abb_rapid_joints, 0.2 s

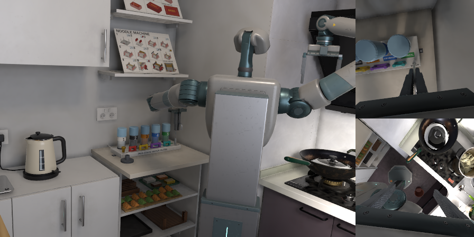R joints 32 130 25 133 -22 101 -125, 173 -331 569, 0 0 -100, -13 -99 0, 128. L joints 68 41 -56 62 -112 99 66, 720 437 147, -3 -3 -100, 78 -63 0, 8. Torso joints 824. Base. Camera -1409 -33 651, 96 21 -19, 23 -97 6
T_ROB_R: MoveAbsJ [32.3,129.9,24.8,133.0,-21.8,100.7,-125.5], vmax, fine, tool0;
T_ROB_R: g_MoveTo 128.0;
T_ROB_L: MoveAbsJ [68.2,40.8,-56.0,61.6,-111.5,99.3,65.7], vmax, fine, tool0;
T_ROB_L: g_MoveTo 8.1;
Set_torso [823.7];
Set_base [0.0,0.0,0.0];

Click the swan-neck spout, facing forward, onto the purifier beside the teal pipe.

T_ROB_R: MoveAbsJ [31.4,130.3,24.9,132.7,-22.0,100.4,-125.7], vmax, fine, tool0;
T_ROB_L: MoveAbsJ [67.2,40.5,-56.3,60.8,-111.8,97.9,65.2], vmax, fine, tool0;
T_ROB_L: g_MoveTo 0.0;
Set_torso [822.6];
Set_base [-0.1,0.0,0.0];
